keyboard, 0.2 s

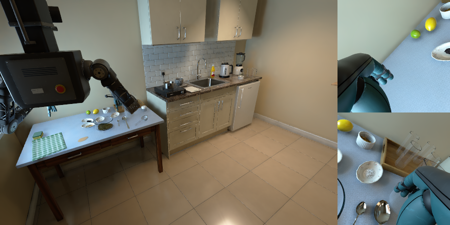R -531 594 1443, 0 100 0, -21 0 98, 96, tips 15 -12 123, 21 106 124, 4 106 125, -13 107 122. L -1083 563 1297, 0 100 0, 21 0 -98, 96, tips 15 12 123, 21 -106 124, 4 -106 125, -13 -107 122. Base. Camera 787, -2 42 91, 100 4 0

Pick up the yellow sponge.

R> d2 s2 L> a1 f2 q2 thumb 0 -2 1 index 0 2 1 middle 0 2 0 ring 0 2 0
